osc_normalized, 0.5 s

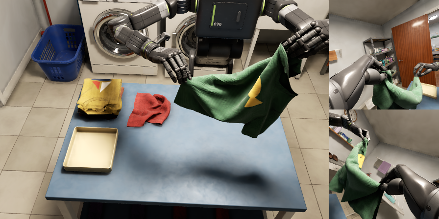R 634 -189 391, 56 60 -57, 39 42 82, 0, tips 14 43 124, 21 53 126, 2 51 125, -12 47 121, -28 49 109. L 642 93 535, 14 -76 -63, -64 42 -64, 0, tips 15 -48 123, 23 -54 127, 3 -50 126, -13 -48 122, -28 -48 109. Base. Camera 1386 -215 1034, -68 -4 -73, -7 100 2

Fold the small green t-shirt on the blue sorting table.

[-0.023, 0.065, -0.193, 0.000, 0.000, 0.000, -0.37, -0.034, -0.455, 0.135, 0.010, 0.345, 0.059, -0.004, 0.260, 0.027, -0.001, 0.220, 0.000, 0.006, 0.209, -0.002, -0.014, -0.191, 0.166, 0.177, -0.065, 0.280, 1.00, 0.000, 0.000, 0.000, 0.000, 0.000, 0.000, 0.000, 0.000, 0.000, 0.000, 0.000, 0.000, 0.000, 0.000, 0.000, 0.000, 0.000, 0.000]
